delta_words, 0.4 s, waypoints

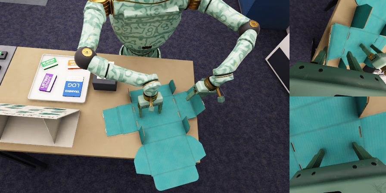R 89 968 416, 7 96 -26, -97 0 -25, 90. L 305 907 475, -37 92 -10, -89 -39 -23, 61. Base. Camera 1745, 6 88 46, 100 -6 0

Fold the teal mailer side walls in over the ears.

R down 9 tipaway 0 L right 23 down 5 away 5 tipright 1 close 1 B500500500
